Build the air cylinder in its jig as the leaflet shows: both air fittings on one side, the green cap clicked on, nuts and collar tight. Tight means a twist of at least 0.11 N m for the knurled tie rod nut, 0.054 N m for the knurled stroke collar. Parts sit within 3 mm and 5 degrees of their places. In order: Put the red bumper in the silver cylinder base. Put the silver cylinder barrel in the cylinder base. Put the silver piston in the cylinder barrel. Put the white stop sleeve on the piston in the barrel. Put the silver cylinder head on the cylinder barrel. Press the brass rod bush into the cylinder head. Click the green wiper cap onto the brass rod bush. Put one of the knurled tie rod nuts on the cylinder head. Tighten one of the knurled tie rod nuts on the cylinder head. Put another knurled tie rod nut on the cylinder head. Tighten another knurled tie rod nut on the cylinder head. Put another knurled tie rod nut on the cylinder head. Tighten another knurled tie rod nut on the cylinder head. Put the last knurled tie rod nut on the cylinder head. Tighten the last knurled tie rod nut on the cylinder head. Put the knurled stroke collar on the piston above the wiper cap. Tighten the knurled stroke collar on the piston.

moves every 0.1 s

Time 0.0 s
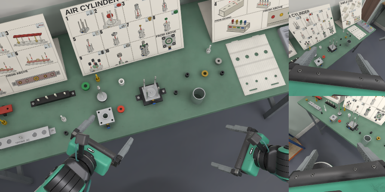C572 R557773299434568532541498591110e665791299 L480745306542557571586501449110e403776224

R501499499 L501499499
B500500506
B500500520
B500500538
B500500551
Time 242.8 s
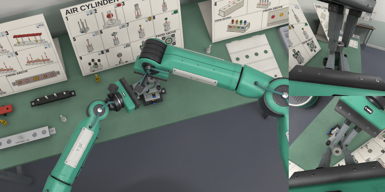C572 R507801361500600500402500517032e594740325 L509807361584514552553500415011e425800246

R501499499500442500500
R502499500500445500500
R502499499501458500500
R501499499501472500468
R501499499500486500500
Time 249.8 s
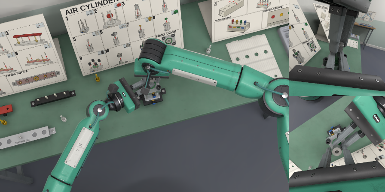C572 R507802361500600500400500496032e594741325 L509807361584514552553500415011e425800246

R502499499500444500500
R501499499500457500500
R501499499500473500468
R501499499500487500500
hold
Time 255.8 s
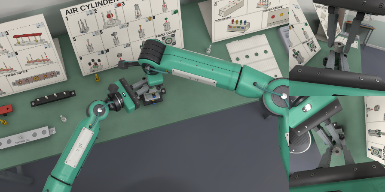C572 R507802361501600500467500594032e593738324 L509807361584514552553500415011e425800246

R501499500500443501500
R502499500500443500500
R502499499500442500500
R501499499501442500500e498504500
R501499499500443500500
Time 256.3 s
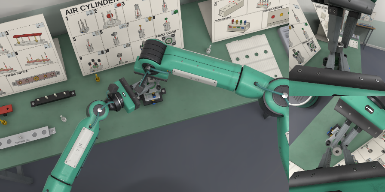C572 R507802361500600500401500517032e594741325 L509807361584514552553500415011e425800246

R501499499500442500500
R501500499500442500500
R502499499501450500500
R501498499500465500500
R501499499500480500468
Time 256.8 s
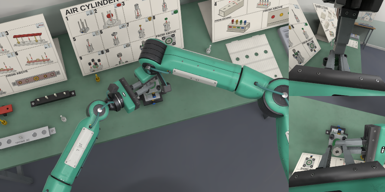C572 R507802361500600500422500437032e594743325 L509807361584514552553500415011e425800246

R501499499500492500500
hold
R501499499500500500500
R501499499500513500500
R501499499500537500500
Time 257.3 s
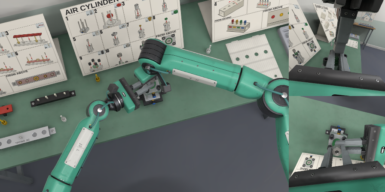C572 R507802361500600500416500446024e593743325 L509807361584514552553500415011e425800246

R502499499500554500500e496495499
R502499499500559500500
R502499499500561500500
R502499499500560500500
R502500499500560500500
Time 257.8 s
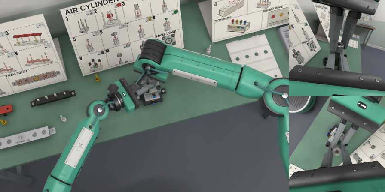C572 R507802361500600500414500550024e594740325 L509807361584514552553500415011e425800246

R502500499500560500500
R502500499499560500500
R502500499499560500500e494495498
R502500499499560500500
R502500499499560499500
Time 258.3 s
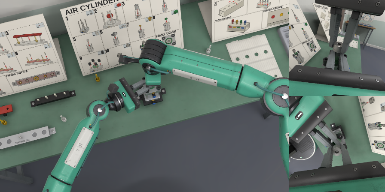C572 R507802361499600500507500600024e593737324 L509807361584514552552500415011e425800247

R502500499499560499500
R502500499499561500500
R501500499500561500500
R501500499500561500500
R501500499500561500500e495494497
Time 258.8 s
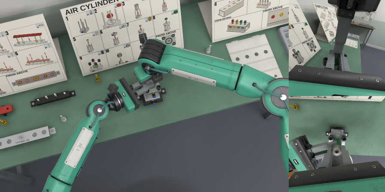C572 R507802361500600500593500537024e592734323 L509807360584514552552500415012e425800247

R501500499500561500500
R501501499499560500500
R502501499499561500500
R501501499500561500500e494493496
R501501499500560500500
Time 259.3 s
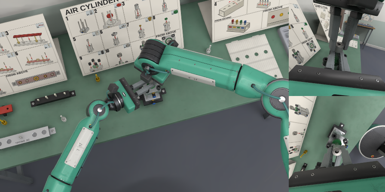C572 R507802361500600500575500433024e590729322 L509807361584514552552500415012e425800247

R501501499499560500500
R502501499499561500500
R502501499500553500500
R502501499500537500500
R502501499500521500500
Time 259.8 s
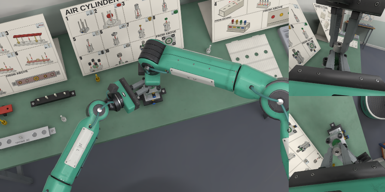C572 R507802361500600500496500400024e589725320 L509807361584514552552500415012e425800247

R501501499500509500500
hold
hold
R501501499500500500510 L501499500501499500513
R501501499499500500509
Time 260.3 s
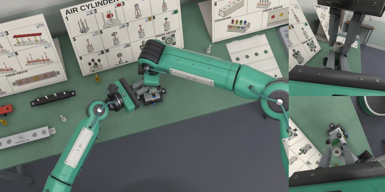C572 R507803361500600500491500400034e589725320 L509807361584514552553500415021e425800246

hold
L502499499500500500500
R502497499 L500499497
R502488499 L490499492
R503478498 L478498485
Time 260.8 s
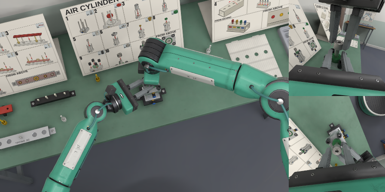C572 R507800361500600500491500400033e589724320 L506807359584514552553500415024e424800245

R508469496 L468495478
R516467493 L462492474
R529474489e527477497 L461489474e480491471
R539484486 L464486476e482489475
R540490486500500500500 L471487480e486491479
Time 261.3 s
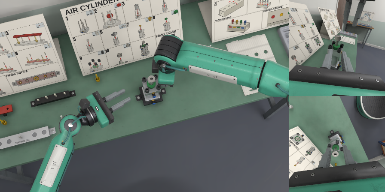C572 R520787356500600500491500400033e601712318 L485802346584514553553500415024e414796229

R535492488 L479491485
R528494490 L489495492
R521496492
R512497495
hold
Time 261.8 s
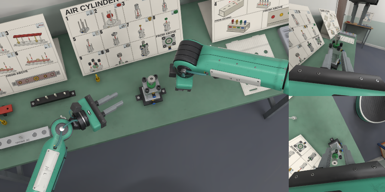C572 R531785353500600500491500400033e615707317 L481801344584514552553500415024e411795225

hold
hold
hold
hold
hold
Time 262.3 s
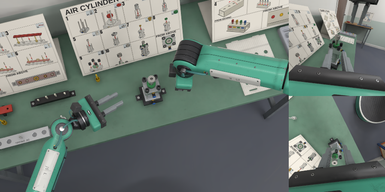C572 R531785353500600500491500400033e615707317 L481801344584514552553500415024e411795225

hold
hold
hold
hold
hold
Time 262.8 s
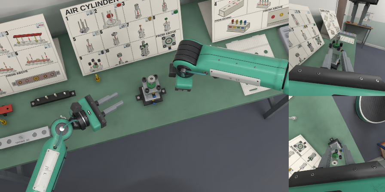C572 R530785353500600500491500400033e615707317 L481801344584514552553500415024e411795225

done
